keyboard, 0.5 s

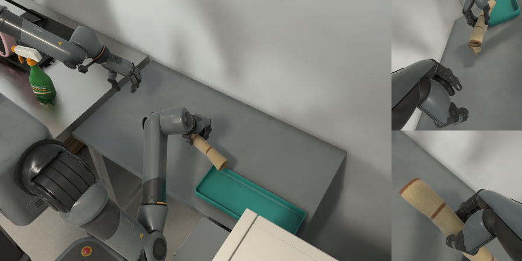R -8 1039 800, 0 100 -1, 58 1 82, 17, tips 17 27 124, 25 61 125, 6 59 124, -13 55 122. L -250 995 986, 1 100 0, -100 1 1, 34, tips 17 -21 123, 26 -72 125, 6 -72 124, -15 -72 121. Base. Camera 1131, 0 78 62, 100 0 0

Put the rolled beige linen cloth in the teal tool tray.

R> d58 r1 s89 k2 j1 x2
